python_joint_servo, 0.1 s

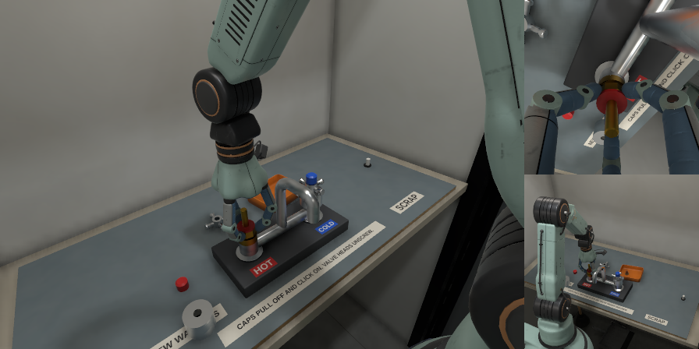R joints -11 9 126 -2 37 -167, 353 71 110, 0 0 -100, -100 0 0, 27, tips 0 -21 146, 19 11 146, -19 11 146. Torso joints 279. Base. Camera -1 254 456, 72 -47 -51, -58 -81 -8
arm.servo_j([-0.196, 0.155, 2.201, -0.042, 0.651, -2.911])
arm.gripper.move(0.027)
arm.move_thumb(0.000, -0.021, 0.146)
arm.move_index(0.019, 0.011, 0.146)
arm.move_middle(-0.019, 0.011, 0.146)
torso.move(0.279)
base.move(0.000, 0.000, 0.000)

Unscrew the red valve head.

arm.servo_j([-0.198, 0.152, 2.202, -0.043, 0.653, -2.873])
arm.gripper.move(0.020)
arm.move_thumb(0.000, -0.022, 0.146)
arm.move_index(0.020, 0.012, 0.146)
arm.move_middle(-0.020, 0.011, 0.146)
